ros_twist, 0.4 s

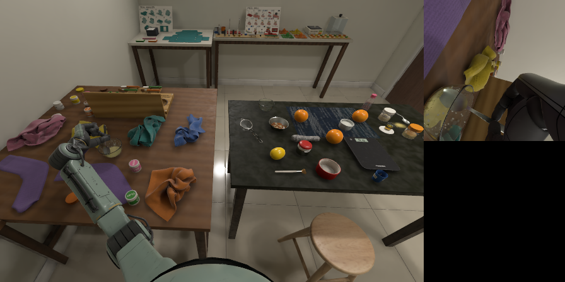R 732 475 110, 80 -42 -43, 48 88 4, 0, tips 22 45 129, 25 64 130, 8 53 80, -13 50 72. Base. Head 0 44. Camera 112 1 666, 72 0 -70, 0 -100 0

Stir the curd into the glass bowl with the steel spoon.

twist: {linear: {x: -0.010, y: -0.008, z: -0.002}, angular: {x: 0.00, y: 0.00, z: 0.00}}
gripper: {position: 0.000}
thumb: {thumb_x: 0.000, thumb_y: 0.000, thumb_z: 0.000}
index: {index_x: 0.000, index_y: 0.000, index_z: 0.000}
middle: {middle_x: 0.000, middle_y: 0.000, middle_z: 0.000}
ring: {ring_x: 0.000, ring_y: 0.000, ring_z: 0.000}
cmd_vel: {linear: {x: 0.000, y: 0.000}, angular: {z: 0.000}}
head: {pan: 0.00, tilt: 0.00}
